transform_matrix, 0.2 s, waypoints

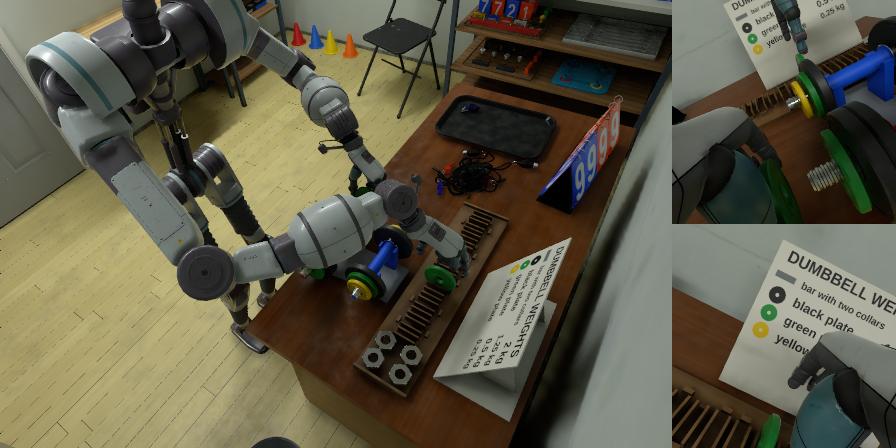R 774 117 145, 1 14 -99, 100 -2 1, 73, tips 21 -6 153, 21 121 155, 8 54 93. L 456 256 92, 0 -14 -99, -100 -1 0, 56, tips 21 -6 153, 21 -110 155, 9 -55 79. Base. Camera 990 -549 1090, -42 50 -75, 82 56 -9
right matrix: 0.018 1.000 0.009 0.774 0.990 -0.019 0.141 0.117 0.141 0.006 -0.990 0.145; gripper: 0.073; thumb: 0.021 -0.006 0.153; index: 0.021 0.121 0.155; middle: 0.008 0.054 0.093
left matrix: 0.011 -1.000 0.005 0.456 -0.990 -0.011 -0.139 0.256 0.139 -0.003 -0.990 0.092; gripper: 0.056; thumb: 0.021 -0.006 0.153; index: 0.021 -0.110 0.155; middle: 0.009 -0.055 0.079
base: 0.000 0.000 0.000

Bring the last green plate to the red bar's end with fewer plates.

right matrix: 0.018 1.000 0.009 0.772 0.990 -0.019 0.141 0.118 0.141 0.006 -0.990 0.129
left matrix: -0.011 -1.000 0.001 0.458 -0.991 0.011 -0.131 0.241 0.131 -0.002 -0.991 0.093; gripper: 0.041; thumb: 0.024 -0.048 0.148; index: 0.026 -0.069 0.150; middle: 0.009 -0.056 0.079
